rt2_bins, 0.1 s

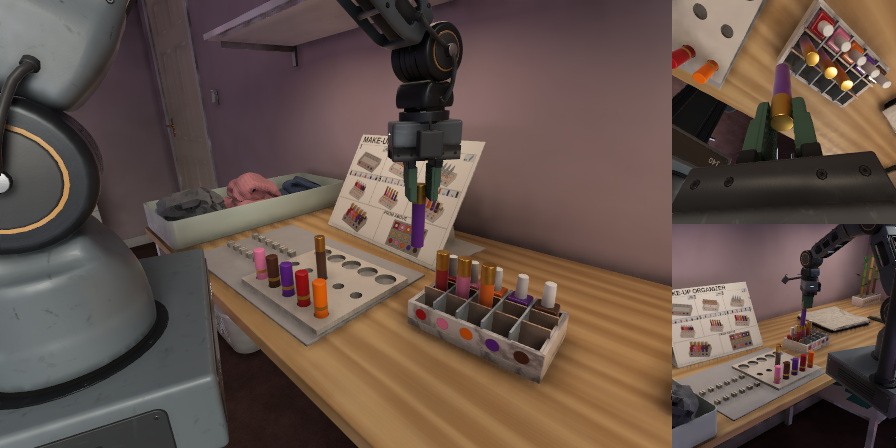R 502 75 227, 0 0 -100, 93 -37 0, 20. Base. Camera 196 -352 358, 34 88 -33, 93 -38 -5

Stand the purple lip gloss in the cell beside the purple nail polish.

0 138 114 131 128 128 128 255 128 128 128
